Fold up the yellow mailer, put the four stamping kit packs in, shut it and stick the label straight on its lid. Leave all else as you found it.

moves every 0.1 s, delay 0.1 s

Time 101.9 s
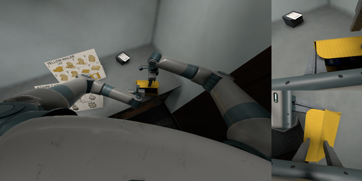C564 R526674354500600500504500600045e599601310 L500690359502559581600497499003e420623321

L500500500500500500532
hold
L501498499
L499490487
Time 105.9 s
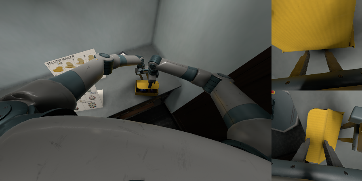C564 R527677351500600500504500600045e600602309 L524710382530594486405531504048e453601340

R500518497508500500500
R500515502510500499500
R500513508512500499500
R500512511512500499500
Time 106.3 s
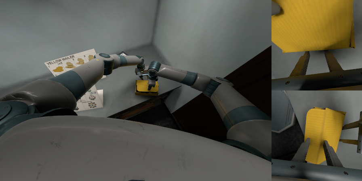C564 R527683351500600509504491600046e601606306 L524710383530594486405531504048e453601340

R500512514513500500500
R501510515513500500500
R501510513512500500500
R500511508511500499500
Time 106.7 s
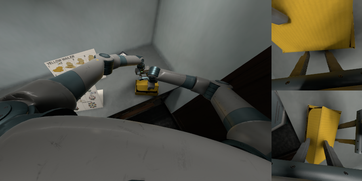C564 R527687354501598522504478598046e602609303 L524710383530594486405531504048e453601340

R500514502511500499500
R500515498510500499500
R500515496508500500500
R500516495506500500500
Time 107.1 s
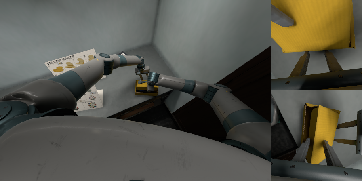C564 R527691355501595532504468595046e602612300 L524710383530594487405531504048e453601340

R500514495505500500500
R499513495504500500500
R499510496
hold
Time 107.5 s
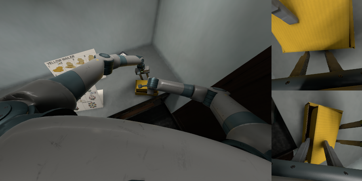C564 R527695353501593537504463593046e603616296 L524710383530594487405531504048e453601340

hold
hold
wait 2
R500505497491500500500
R501508494482500500500
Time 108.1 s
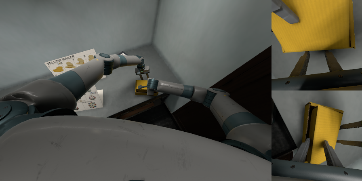C564 R527696353501592538504462592046e603616295 L524710383530594487405531504048e453601340

R501510493474500501500
R501510493470500501500
R500509494470500501500
R500507495473500501500
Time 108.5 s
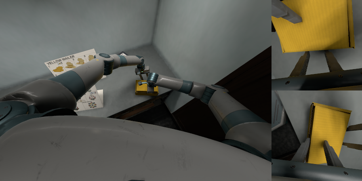C564 R527698351501599517504483599046e599613300 L524710383530594486405531504048e453601340

R499504497481501501500
hold
hold
R500500498498500500500
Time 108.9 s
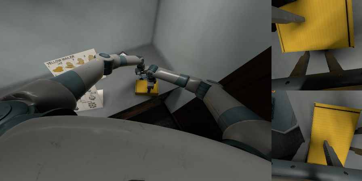C564 R527700350499600493504507600045e593611305 L524710382530594486405531504048e453601339

hold
hold
hold
R500499499500500500500
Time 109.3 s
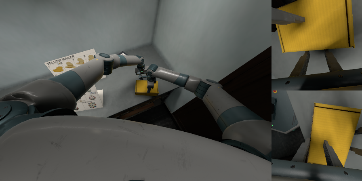C564 R527700350499600492504508600045e592611305 L524710382530594486405531504048e453601340

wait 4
R499500499
R499501499
hold
hold
R507481494499500500469 L491482508502499502496
R515462492499498501500 L483466517505499505500
R519446504498486507500 L473449519508498508500
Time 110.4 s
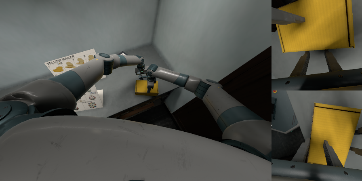C564 R527699350499600492504508600043e593611305 L524709383530595487405531504044e452600340

R516442518497472514500 L468446512511496510500e459447526
R513442533496462520500e520458518 L468451514513487505500e453450521
R511444540495458523500 L470461521516477497500
R510446543495458523500 L473471528517469489500
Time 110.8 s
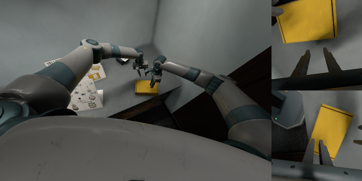C564 R533682354490599487479510597014e603601308 L515693389521598499402521502044e438584348

R509449542495458523500 L475476532517466485500
R508453538496461521500 L477479533517465482500
R506466525498472515500 L478480535518464481500
R503481512 L477481536519463481500
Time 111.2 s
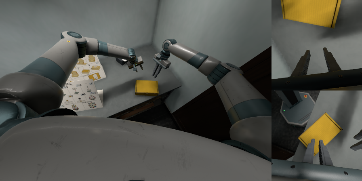C564 R536666368475593473435505576014e600590315 L506685399529592527411536473044e421578348

L475481539520461481500
R501497500500499501500 L471480543522458479500
R501499499 L467482546524455478500
L462485547526453477500
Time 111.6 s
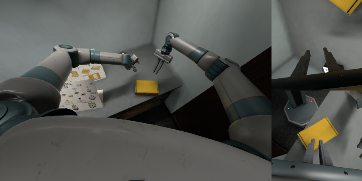C564 R537661371472591469426500567014e597588318 L499679412528576558438561451044e409591340

L460488546526452477500
L459491543526451477500e541555472
L459493541526451477500e557545480
L459495539526451478500
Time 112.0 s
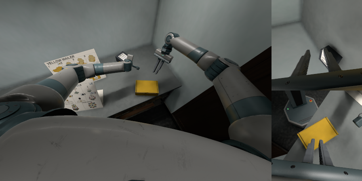C564 R537661371472590468426500567014e597588318 L486675427506551586485585450044e413611329

L466497530521460482500
L478499516514474489500
hold
hold
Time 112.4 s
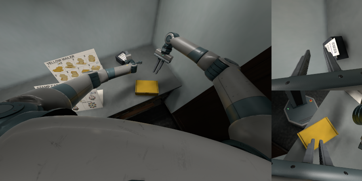C564 R537661371472590468426500567014e596588318 L474673438474532591523594474044e431620325

hold
hold
hold
R500504499e496503502 L501503499e504503501
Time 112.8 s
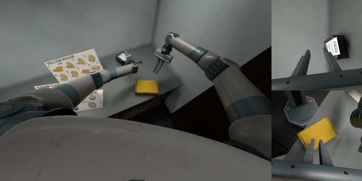C564 R537661371472591468426500567014e597588318 L474673439470530591525594477044e434620325

R500512499e496511502 L501511499e503511501
R500521499e496520502 L500521499e504521501
R500529499e495528502 L500529499e505527500
R500533499e495531501 L500533499e507530500
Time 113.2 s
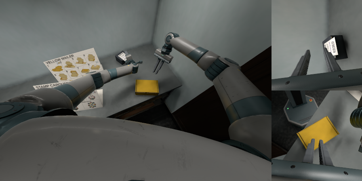C564 R537661372472591468426500567014e597587318 L474674439470530591524594477044e434620326

R500533499e495532501 L500533499e506530500
R500529498e496530501 L500529499e504529500
R500522498e498527502 L499522499e500527502
R499513498 L499512499e499518502
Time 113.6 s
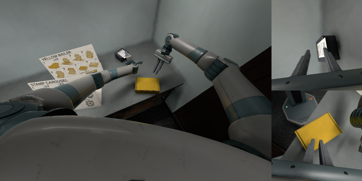C564 R537662371472590468426500567014e596588318 L474675439470530591524594477044e435621325

Le500509501
hold
L500499498
hold
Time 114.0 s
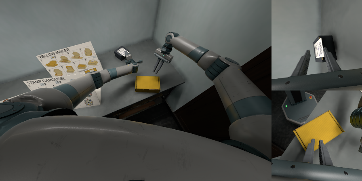C564 R537660371472591468426500567014e597587318 L474673439470530591524594477044e434620325

hold
hold
R500499499 L498507508500500499500
L496514517
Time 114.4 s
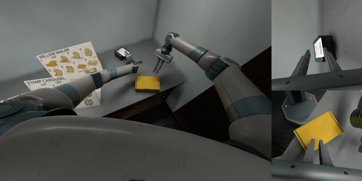C564 R537661371472590468426500567014e597587318 L474673439470530591524594477044e434620325

L494515523
L494512522
L495506514499501500500
L497502506
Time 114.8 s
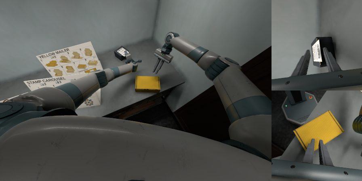C564 R537661371472590468426500567014e597587318 L472678446470530591525594477044e441619327

L498499501
hold
hold
hold
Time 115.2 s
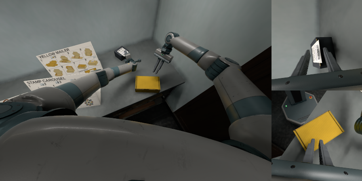C564 R537661371472591468426500567014e597587318 L472679447471531591525594476044e442618328

R499500500501500500500 L500499499500500500460
R498500501 L500498499500500500460
R498499501 L500498499500500500461
L499496499
R499499500 L498489500
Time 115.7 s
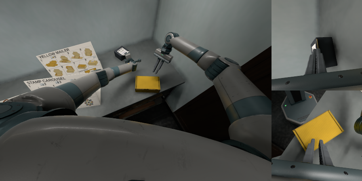C564 R537661372472591469426500567014e597587318 L471679447471531591525594476000e442618328

L496478502
L490466508
L486458512
L487452509e473483512
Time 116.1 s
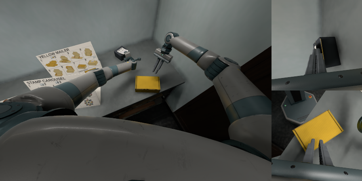C564 R536661372472591469426500567014e596587318 L471674448471531591525594476000e438617328

L495451499501502500500e470485509
L510461479501506500500
L525477458502512500500
L536491440502516501500
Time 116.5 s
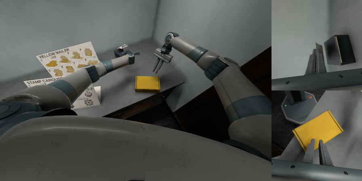C564 R537661372472591469426500567014e596587318 L468659449473531591525594476000e427613331

L542497432502517501500
L544500428502517501500e474515479
L545501428502518501500e479514480
L545501427503518501500e482513481
